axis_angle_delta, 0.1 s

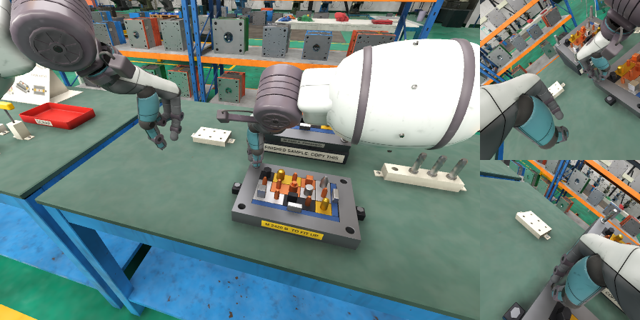R 735 120 66, 3 3 -100, 96 27 3, 7, tips 21 39 153, 34 64 155, 9 69 155. L 614 299 171, 0 0 -100, -99 16 0, 6, tips 21 -39 153, 23 -78 155, 9 -54 92. Base. Camera 259 25 428, 76 23 -61, 29 -96 0

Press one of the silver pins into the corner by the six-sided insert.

right position: 0.0 0.0 0.0; rotation: -0.54 0.83 0.11 0.1; gripper: 0.8; thumb: 0.0 0.0 -0.1; index: 0.0 0.1 0.0; middle: 0.0 0.1 0.0
left position: 0.0 0.0 0.0; gripper: 0.6; thumb: 0.0 0.1 0.0; index: 0.0 0.1 0.0; middle: -0.1 0.0 0.0
base: 0.0 0.0 0.0
